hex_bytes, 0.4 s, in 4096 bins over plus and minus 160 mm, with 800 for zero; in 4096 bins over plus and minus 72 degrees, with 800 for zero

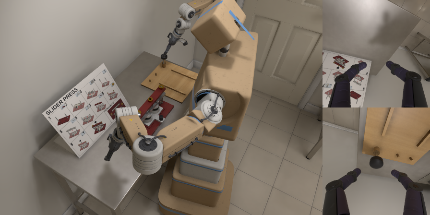R 33 1065 1385, -40 91 13, -31 0 -95, 73, tips 0 -45 146, 0 44 147. L -232 1034 626, -42 91 7, -16 0 -99, 46, tips 0 32 146, 0 -31 147. Base. Camera 1200, 0 76 65, 100 0 0

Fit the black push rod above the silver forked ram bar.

8208088A28008008008058008438008007BB800800800800800800800A13800800800800800800800800800
